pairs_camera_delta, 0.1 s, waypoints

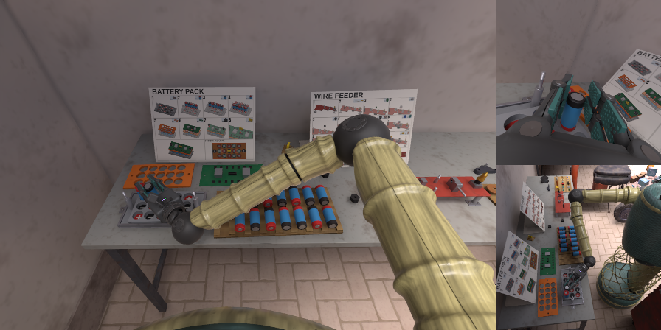R -325 69 759, -71 -44 55, 70 -57 43, 31. Base. Camera 670, 0 -73 -69

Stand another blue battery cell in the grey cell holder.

position x=+5 y=-1 z=+5 rotation rx=-3.2 ry=-2.5 rz=+2.1 grip=-11 | base forward=+0 left=+0 turn_left=+0.0
